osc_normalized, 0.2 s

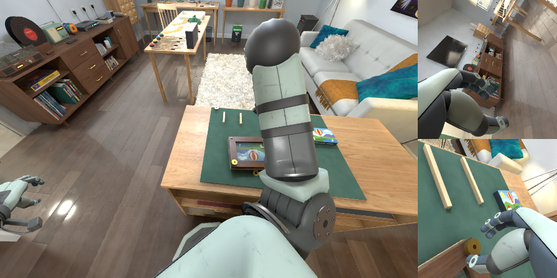R 300 -542 77, 0 0 -100, -24 -97 0, 39, tips 13 14 104, 20 66 106, 5 65 105, -8 34 55. L 524 329 156, 41 10 -91, -89 27 -37, 39, tips 12 -13 105, 20 -65 105, 5 -65 105, -8 -34 55. Base. Head -34 52. Camera 116 -40 600, 51 -34 -79, -56 -83 0

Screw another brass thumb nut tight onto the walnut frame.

[-0.001, 0.003, 0.007, 0.003, 0.007, 0.606, 0.03, 0.000, 0.000, 0.000, 0.000, 0.000, 0.000, 0.000, 0.000, 0.000, 0.000, 0.000, 0.000, 0.000, 0.000, 0.000, 0.000, 0.000, 0.000, 0.01, 0.000, 0.000, 0.000, 0.000, 0.000, 0.000, 0.000, 0.000, 0.000, 0.000, 0.000, 0.000, 0.000, 0.000, 0.000, 0.000, 0.000]
